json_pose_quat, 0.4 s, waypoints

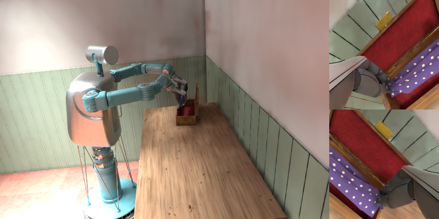R 590 95 145, 0 0 -100, 99 -13 0, 0, tips 13 37 126, 18 51 125, 5 50 126. L 620 319 146, 0 0 -100, -99 12 0, 0, tips 13 -44 124, 26 -48 125, 4 -49 125. Base. Camera 497 -1515 796, -2 92 -39, 100 -2 -9
{"right": {"position": [0.590, 0.095, 0.145], "rotation": [0.000, -0.751, -0.660, 0.000], "gripper": 0.000, "thumb": [0.013, 0.037, 0.126], "index": [0.018, 0.051, 0.125], "middle": [0.005, 0.050, 0.126]}, "left": {"position": [0.620, 0.319, 0.146], "rotation": [0.002, -0.662, 0.750, -0.001], "gripper": 0.000, "thumb": [0.013, -0.044, 0.124], "index": [0.026, -0.048, 0.125], "middle": [0.004, -0.049, 0.125]}, "base": [0.000, 0.000, 0.000]}

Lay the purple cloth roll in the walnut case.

{"right": {"position": [0.592, 0.095, 0.075], "rotation": [0.000, -0.751, -0.660, -0.001], "thumb": [0.017, 0.060, 0.117], "index": [0.019, 0.036, 0.120], "middle": [0.005, 0.044, 0.123]}, "left": {"position": [0.622, 0.319, 0.076], "rotation": [0.002, -0.658, 0.753, -0.001], "thumb": [0.017, -0.060, 0.117], "index": [0.020, -0.037, 0.120], "middle": [0.004, -0.044, 0.123]}}
